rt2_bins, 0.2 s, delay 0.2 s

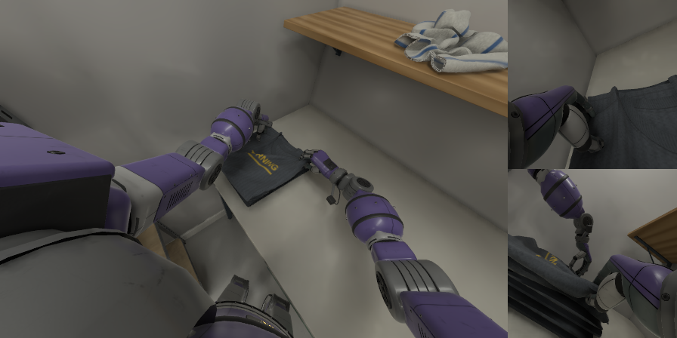R 542 9 877, 38 60 -70, 37 59 71, 4, tips 15 40 123, 16 59 126, 4 57 126, -13 50 122. L 630 224 872, 0 0 -100, -100 2 0, 41, tips 15 -18 125, 21 -75 125, 4 -74 125, -13 -75 122. Base. Head 23 54. Camera 72 28 1423, 54 23 -81, 39 -92 0

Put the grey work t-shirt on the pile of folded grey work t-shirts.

0 127 127 128 128 128 128 255 128 128 128 128 128 128 128 128 128 128 128 128 133 126 128 128 128 128 146 128 128 127 128 128 128 128 128 128 128 128 128 128 128 128 128 128
